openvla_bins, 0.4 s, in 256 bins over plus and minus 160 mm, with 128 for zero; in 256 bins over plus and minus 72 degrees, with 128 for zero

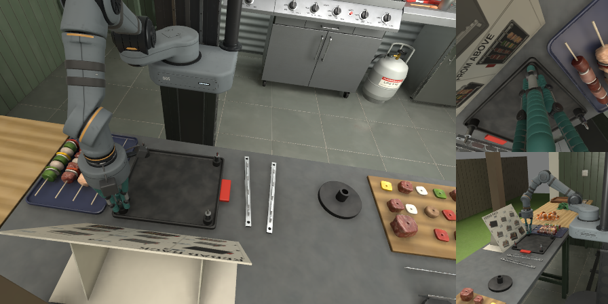R -298 143 724, -10 67 73, -99 -15 1, 18. Base. Camera 1499, 9 -67 -73

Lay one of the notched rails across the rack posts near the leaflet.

129 121 120 128 128 128 83 128 128 128
